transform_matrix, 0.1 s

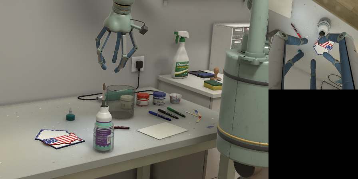R 330 404 313, 32 -7 -95, 39 92 6, 54, tips 0 -33 192, 31 -10 191, 20 27 191, -19 27 192, -31 -10 191. Camera -903 1176 602, 79 -56 -25, -56 -82 5
matrix: -0.867 0.386 0.316 0.330 0.386 0.920 -0.067 0.404 -0.317 0.064 -0.946 0.313; gripper: 0.054; thumb: 0.000 -0.033 0.192; index: 0.031 -0.010 0.191; middle: 0.020 0.027 0.191; ring: -0.019 0.027 0.192; little: -0.031 -0.010 0.191

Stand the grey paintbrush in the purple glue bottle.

matrix: -0.866 0.389 0.315 0.326 0.386 0.919 -0.075 0.398 -0.319 0.057 -0.946 0.324; ring: -0.020 0.027 0.191; little: -0.032 -0.010 0.191
